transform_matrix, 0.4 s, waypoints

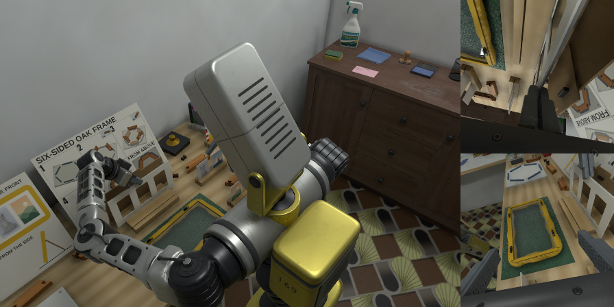R 411 -195 187, 3 88 -47, 100 -3 0, 110. L 585 38 145, -2 -58 -82, 100 3 -4, 3. Base. Camera -233 399 1014, 52 -52 -67, -72 -69 -3
right matrix: 0.015 1.000 0.026 0.411 0.472 -0.030 0.881 -0.195 0.881 -0.001 -0.473 0.187; gripper: 0.110
left matrix: -0.048 0.999 -0.019 0.585 0.817 0.028 -0.576 0.038 -0.575 -0.044 -0.817 0.145; gripper: 0.003
base: 0.000 0.000 0.000

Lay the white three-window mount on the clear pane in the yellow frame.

right matrix: 0.015 1.000 0.026 0.411 0.473 -0.030 0.881 -0.195 0.881 -0.001 -0.473 0.187
left matrix: 0.017 0.996 0.090 0.552 0.821 0.038 -0.570 0.038 -0.571 0.084 -0.817 0.177; gripper: 0.000
